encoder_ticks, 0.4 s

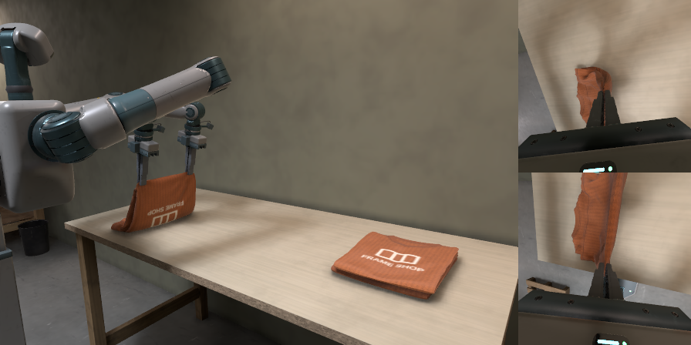R joints 113 20 -108 127 -81 57 103, 428 16 212, 0 22 -98, 0 -98 -22, 5. L joints 101 6 -101 75 98 -95 -113, 659 14 212, 0 22 -98, 0 -98 -22, 4. Torso joints 708. Base. Camera -353 -1203 503, 76 62 -19, 63 -78 -3
3339,2278,815,3496,1127,2697,3219,5,3195,2119,899,2901,3161,967,761,4,708,0,0,2048

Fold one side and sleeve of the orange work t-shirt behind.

3290,2353,745,3547,1021,2658,3214,5,3142,2039,881,2825,3129,986,767,1,708,0,0,2048
